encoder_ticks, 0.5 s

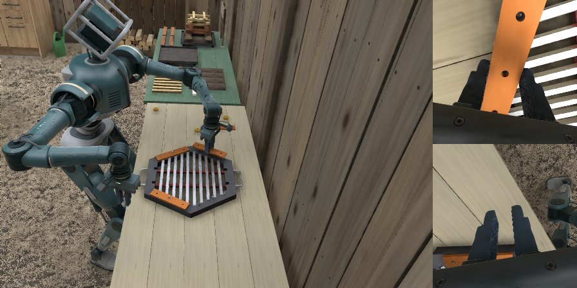R joints 98 88 -95 110 -88 93 -69, 365 -444 140, -1 0 -100, -100 -1 1, 18. L joints 81 16 -86 74 81 -89 47, 528 54 66, 0 0 -100, -18 -98 0, 36. Torso joints 376. Base. Camera 851 -1198 1037, -18 79 -59, 96 28 7
3159,3049,972,3298,1043,3107,1268,18,2968,2234,1067,2892,2969,1039,2586,36,376,0,0,2048

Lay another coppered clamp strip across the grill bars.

3159,3050,972,3299,1043,3106,1268,18,2959,2232,1064,2888,2962,1048,2584,0,376,0,0,2048
